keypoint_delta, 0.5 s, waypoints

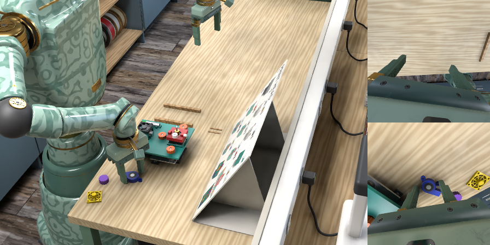R -212 1034 1109, 0 100 0, -74 0 -67, 51. L 26 904 1659, 1 100 0, -60 0 -80, 110. Base. Camera 1055, -4 61 79, 100 6 0

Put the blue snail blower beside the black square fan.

R500500500483500486516500515 L500500500 B500500500
